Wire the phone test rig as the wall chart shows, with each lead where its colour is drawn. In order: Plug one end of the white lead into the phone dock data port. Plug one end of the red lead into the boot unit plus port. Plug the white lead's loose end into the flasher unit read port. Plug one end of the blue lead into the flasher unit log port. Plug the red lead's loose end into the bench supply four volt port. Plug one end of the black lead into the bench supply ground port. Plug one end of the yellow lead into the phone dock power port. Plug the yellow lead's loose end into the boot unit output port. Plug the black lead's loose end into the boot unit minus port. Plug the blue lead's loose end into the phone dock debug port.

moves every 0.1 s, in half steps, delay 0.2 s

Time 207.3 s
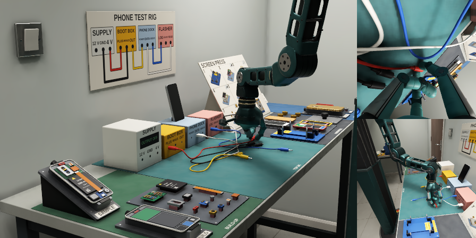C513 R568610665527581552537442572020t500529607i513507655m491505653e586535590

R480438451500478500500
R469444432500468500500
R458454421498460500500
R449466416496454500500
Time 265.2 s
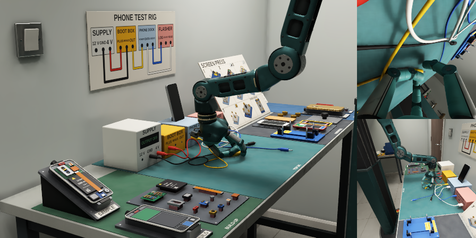C513 R547611620565572524568431524021t500509632i521512653m479512653e576534583

Rt500496503i484491495m516491495
Rt500496502i488493495m517490492
Rt500497502i482489490m520489489
Rt500498501i481489489
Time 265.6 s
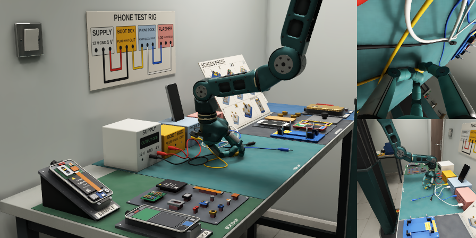C513 R547611620565572524568431524007t500508630i511507653m487507653e576534583

R502506500500500498500
Rt500499501
Rt500499502
Rt500500503
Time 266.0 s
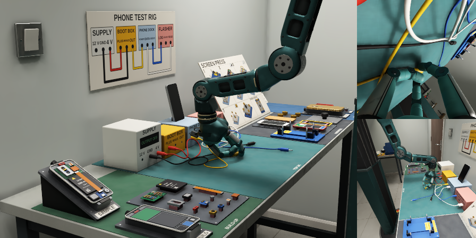C513 R547611620565572523568431524007t500508629i511506653m488507654e576534583

hold
hold
Rt500503503
Rt500515488
Rt500522475
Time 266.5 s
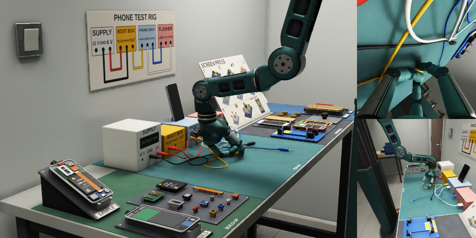C513 R547611620565572524568430524007t500509632i511506653m488507654e576534583

Rt500519476
R502506498t500507484
Rt500500495
hold
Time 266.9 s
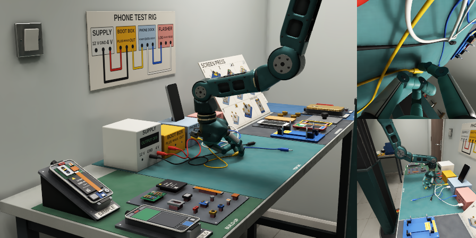C513 R547611620566571524567430523022t500531609i511506653m488507654e576534583

hold
hold
R502484500
R500464498498496500500
R490452497498480502500
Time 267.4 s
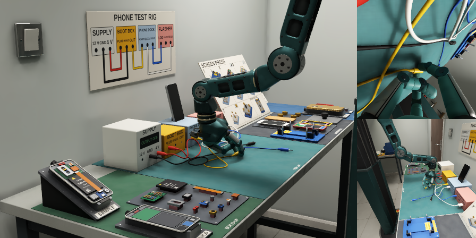C513 R547611620566571524567430523021t500530606i511506653m488507654e576534583

R481454493498460504500
R477466492498446504500
R473476492496438504500
R471482494496434502500
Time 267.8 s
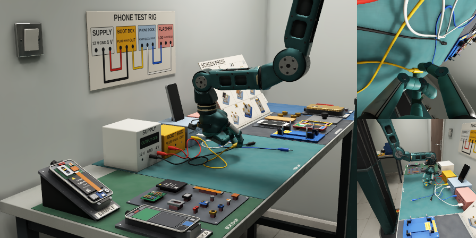C513 R545603619560573532564431534020t500530606i511506653m488507654e580535580

R471484494494434502500
R472486496494434502500
R472486498494434502500
R470488500494434502500
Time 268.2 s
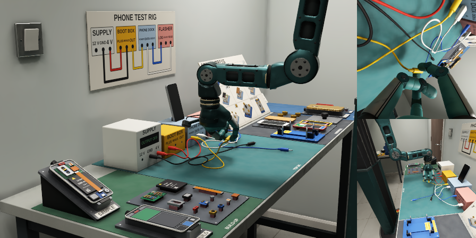C513 R538598618538575554543434562020t500530606i511506653m488507654e586536577

R468490504492434503500
R467494509492434501500
R465494511492434499500
R463496513494434498500
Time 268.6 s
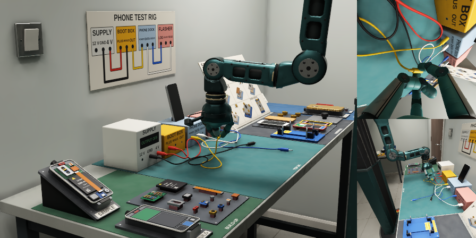C513 R531596619507579561509438578020t500530606i511506653m488507654e591536575

R461498515494434498500
R459500515492432497500
R457500517494434494500
R457502519494436494500
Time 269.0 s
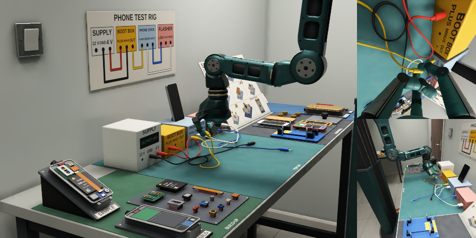C513 R522595621479582554471443576020t500530606i511506653m488507654e589536576

R459510519494442494500
R469526514496458496500
R477540510498476496500
R486544505
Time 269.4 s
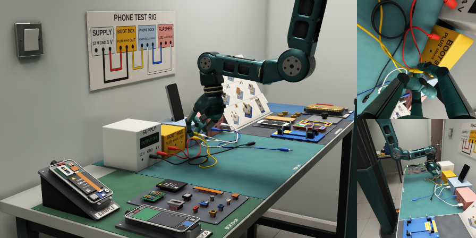C513 R513596624462585535437448558020t500530606i511506653m488507654e581535581

R492538503500498498500
R498524500
R500508500
hold
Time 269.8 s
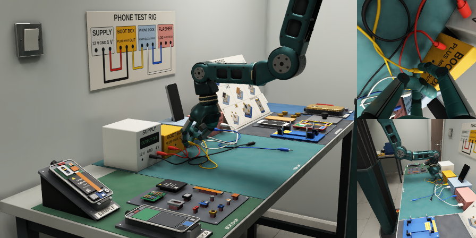C513 R510604626460587530430450551020t500530606i511506653m488507654e576534584

hold
hold
R503496508498500498500
R503494514496502496500
R501494516496504496500
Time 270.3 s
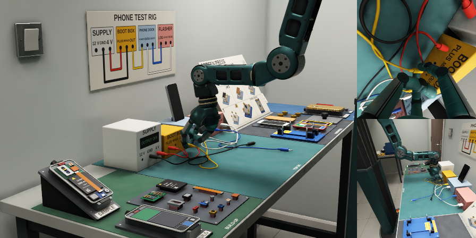C513 R510605626460587530430450551020t500530606i511506653m488507654e576534585

R501496512496502496500
R499498508
R496498504
R492498505
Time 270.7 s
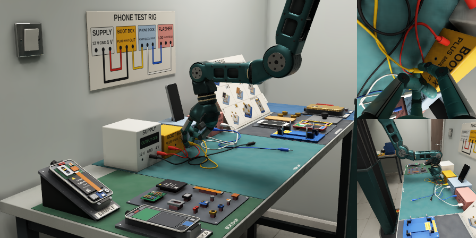C513 R510604629463589527429454554020t500530606i511506653m488507654e574533587

R490500505
R488500507
R490500507
R492498505
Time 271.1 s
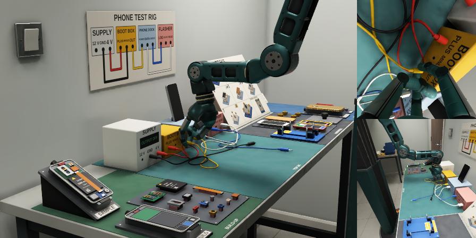C513 R509604630463589527429454554020t500530606i511506653m488507654e572533588

hold
hold
R494500504
hold
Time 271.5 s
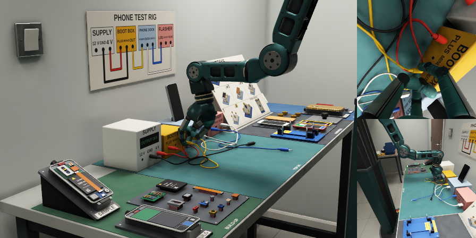C513 R508604630463589527429454554020t500530606i510506653m488507654e571532589

hold
R494500502509500511500
R496502502516500521500
R500502500518500525500
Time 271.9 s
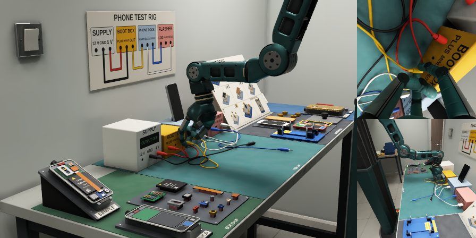C513 R508604630463588528429453553020t500530606i510506653m488507654e571532589

R500500500516500523500
R494498502511500515500
R488498505
R485496509
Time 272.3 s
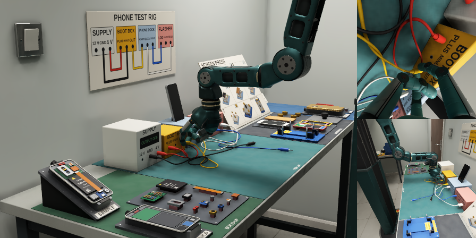C513 R508605630449578537438437547020t500530606i510506653m488507654e580535583

R483496511
R479494512
R477494514
R481496511
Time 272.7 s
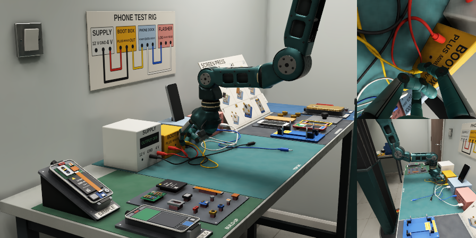C513 R507605631449577538438437547020t500530606i510506653m488507654e580535583

Rt500500501
R487496509
R490496507
R496498502
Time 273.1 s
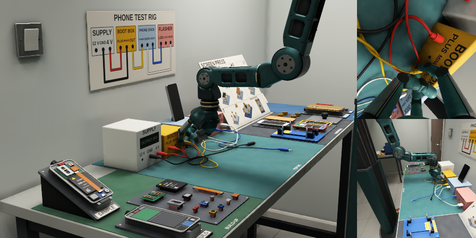C513 R506605631449577538438437547020t500530606i510506652m488507654e579535584

R498498500
R498498500t500500499
hold
hold
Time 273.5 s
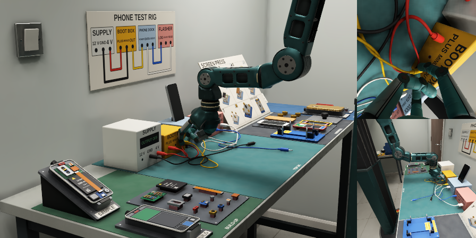C513 R506605631448577538439436546020t500530606i510506653m488507654e580535583

Ri511506499m489506500
Rt500500501m490506499
Ri510506499m490506499
Ri513507500m487507500
Ri517510503m489506502
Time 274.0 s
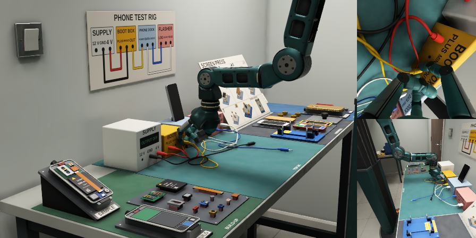C513 R506605631448577538439436546028t500530606i514508650m482510652e580535583

Ri520511506m492505505
Ri513508506m503498504
R492498505i506504505m510494502
Ri501500504m511494501
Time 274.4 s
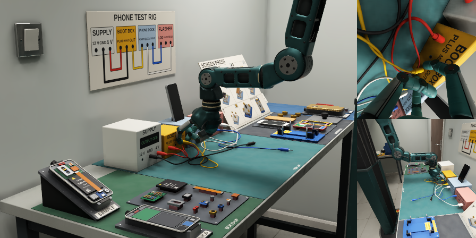C513 R507605630449577538439436546040t500530607i522513650m474515654e580535582

Ri497498504m509495499
Ri496498503m501499499
Ri499499503m497502498
R496498506i504502502m492505498
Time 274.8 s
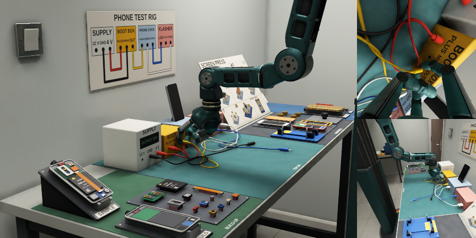C513 R507604630448576538439435546028t500530607i517510653m484509656e581535582

R508484497i510506502m496502498
R519466490i513507500m499500500
R537454487500512498500i510506498
R549452488500524498500i504502498
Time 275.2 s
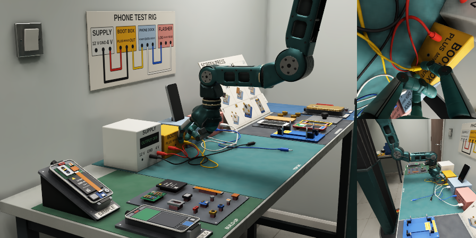C513 R508602630448576538439435546034t500530607i519511655m479512653e581535582

R558464498500540500500i498499499m500500499
R561480511500556500500i496498500
R560492519502564500500i496498500
R556498524502566500500
